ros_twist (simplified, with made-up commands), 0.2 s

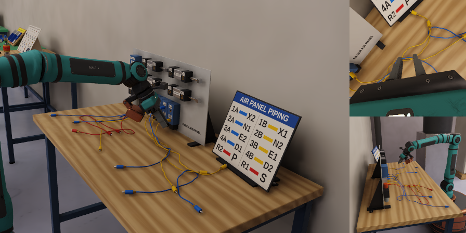R 667 140 149, 50 -25 -83, -45 -89 -1, 28. Base. Camera 193 -1059 617, 38 87 -32, 92 -38 5

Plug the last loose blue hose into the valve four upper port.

twist: {linear: {x: -0.028, y: -0.246, z: -0.023}, angular: {x: -0.02, y: 0.01, z: -0.66}}
gripper: {position: 0.028}
cmd_vel: {linear: {x: 0.000, y: 0.000}, angular: {z: 0.00}}
